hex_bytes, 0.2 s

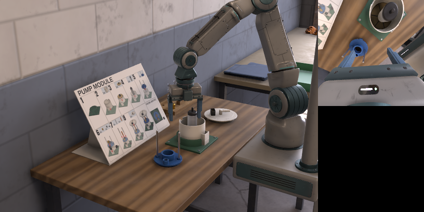R 91 648 1511, 1 100 1, 98 -1 20, 97. Base. Camera 808, 0 37 93, 100 1 0

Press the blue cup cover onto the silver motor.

7536C88078037FA9CF116800800800
